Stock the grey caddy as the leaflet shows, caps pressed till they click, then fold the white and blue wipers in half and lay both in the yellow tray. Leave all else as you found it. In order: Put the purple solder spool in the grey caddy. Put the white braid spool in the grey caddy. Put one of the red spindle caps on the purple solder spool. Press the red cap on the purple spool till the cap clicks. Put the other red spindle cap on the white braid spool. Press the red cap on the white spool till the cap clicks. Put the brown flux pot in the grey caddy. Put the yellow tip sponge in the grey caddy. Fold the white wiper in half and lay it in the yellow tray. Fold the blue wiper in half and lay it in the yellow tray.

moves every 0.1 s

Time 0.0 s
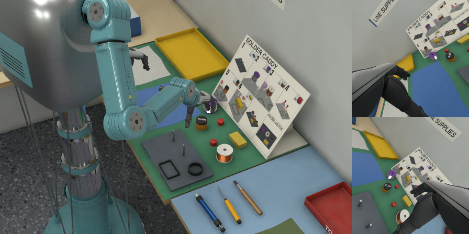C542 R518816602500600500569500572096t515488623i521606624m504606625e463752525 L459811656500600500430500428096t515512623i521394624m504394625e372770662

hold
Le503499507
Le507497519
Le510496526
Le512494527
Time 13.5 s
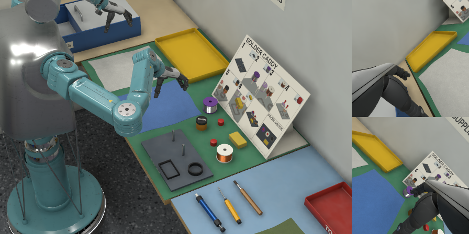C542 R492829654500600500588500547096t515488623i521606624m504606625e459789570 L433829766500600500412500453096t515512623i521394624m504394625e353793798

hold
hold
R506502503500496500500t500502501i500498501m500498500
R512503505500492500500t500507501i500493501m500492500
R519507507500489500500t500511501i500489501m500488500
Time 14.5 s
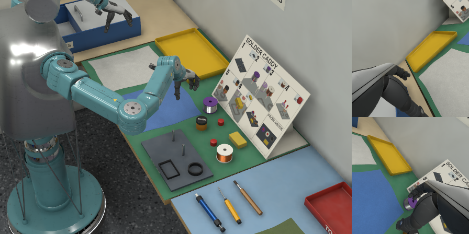C542 R506836660499600500569501572068t515508626i521589626m504593625e463792576 L433829766500600500412500453096t515512623i521394624m504394625e353793798

R528514510501483499500t500494499i500503499m500498500
R528514510500483499500
R528514511500482500500
R528514511500482500500
R527514510500484499500
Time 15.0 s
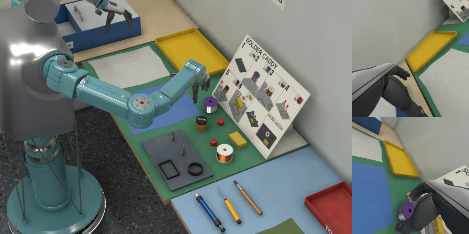C542 R521843666499600500543500590071t515504625i521590625m504590625e469797589 L433829766500600500412500453096t515512623i521394624m504394625e353793798

R524513508499485499500
R519512506499488499500
R514509505500491499500
R508506503
hold
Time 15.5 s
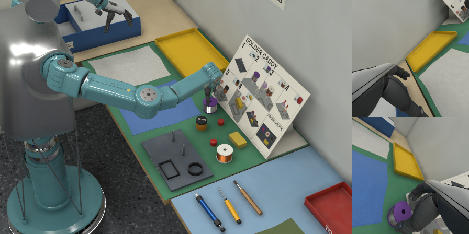C542 R532849670499600500521500598072t515504624i521591625m504590625e473800603 L433829766500600500412500453096t515512623i521394624m504394625e353793798

hold
R500500499
hold
hold
R500511500e499501501
R500521499
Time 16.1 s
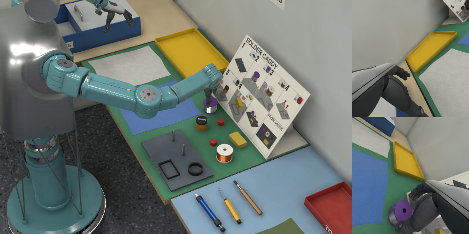C542 R532852669500600500522500598072t515504624i521591625m504590625e473800603 L433829766500600500412500453096t515512623i521394624m504394625e353792798

R500525499
R500522499
R500513499
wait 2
Rt500503500i500497500m500497500
Rt500505500i500494500m500495500
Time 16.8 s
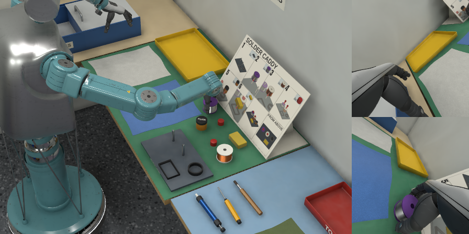C542 R532860669500600500522500598071t515504624i521590625m504590625e472803604 L433829766500600500412500453096t515512623i521394624m504394625e352792798

Rm500495500
Rt500504500i500494500m500495500
Rt500504500i500495500m500495500
Rt500504500i500495500m500495500
Rt500504500i500499500m500495500
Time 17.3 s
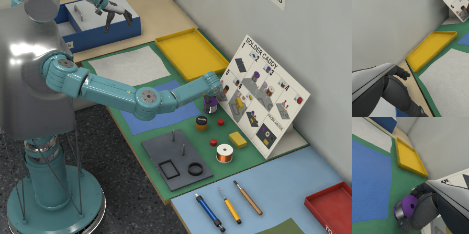C542 R532860669500600500522500598055t515511624i521582625m504582625e472803604 L433829766500600500412500453096t515512623i521394624m504394625e352792798

Rt500504500m500500499
Rt500499500i500499500m500499500
Rt500507500i500494500m500497500
Rt501514498i500489499m500493499
Rt501520497i500487498m500492498
hold
Rt501520497i499486499m500491499
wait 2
R500489500i499487498
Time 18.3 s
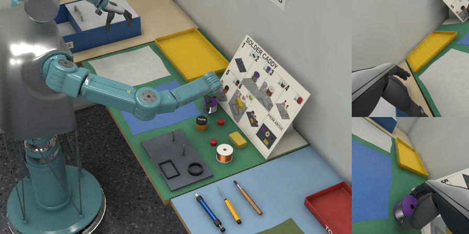C542 R532859669500600500522500598051t516514625i521579626m504579626e472803604 L433829766500600500412500453096t515512623i521394624m504394625e353792798

R498477498
R491469489
R483469478
R476476468
R472484463e483489452
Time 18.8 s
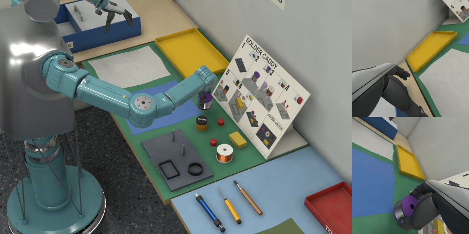C542 R526847661500600500522500598051t516513625i521579626m504579626e469798590 L433829766500600500412500453096t515512623i521394624m504394625e352792798

R470488461e479488452
R470488461e476487455
R469488461e473486458
R470488461e471483461
R470488461
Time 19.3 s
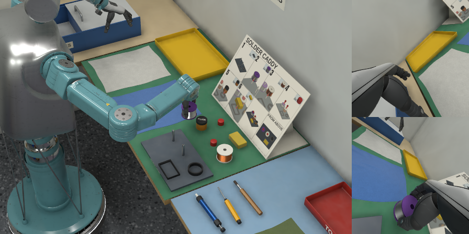C542 R508840638501600500522500598051t516513625i521579626m504579626e456791566 L433829766500600500412500453096t515512623i521394624m504394625e352792798

R470488461
R472491463
R475495467t500521496
R482503476
R489509485
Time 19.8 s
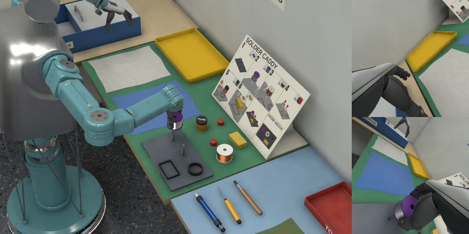C542 R496838622500600500522500598051t515513624i521579626m504579626e439782552 L433829766500600500412500453096t515512623i521394624m504394625e353793798

R495508493
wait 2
R500499500
R500500500
R500504499
R499510499
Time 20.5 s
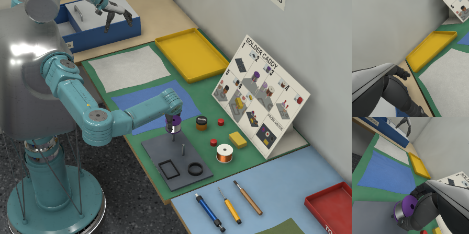C542 R495840620500600500522500598051t515513624i521579626m504579626e438781551 L433829766500600500412500453096t515512623i521394624m504394625e353793798

R499513500
R500515500
R500520500
R500525500
R499525500
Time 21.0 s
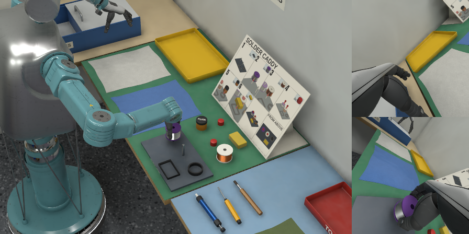C542 R494851620500600500522500598051t515513624i521579626m504579626e440783552 L433829766500600500412500453096t515512623i521394624m504394625e353793798

R499521500
R500512500
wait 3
R500501500t500511499i500494499m501496499
Rt500501500i500500501m500499500
Rt500499500i500501500m500501500
Rt500499500i500501500m500502500
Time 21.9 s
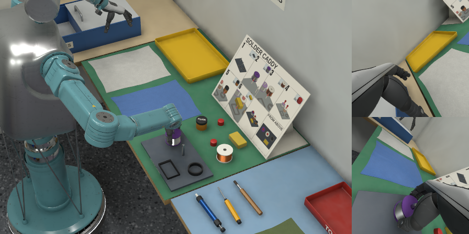C542 R494857620500600500522500598055t515511624i521580626m504581626e441784553 L433829766500600500412500453096t515512623i521394624m504394625e353793798

Rt500499500i500502500m500503500
Rt500498500i500503500m500503500
Rt500495500i500506500m500505500
Rt500496500i500504500
Rt500498500
hold
R500493500t500497500i500503500m500503500
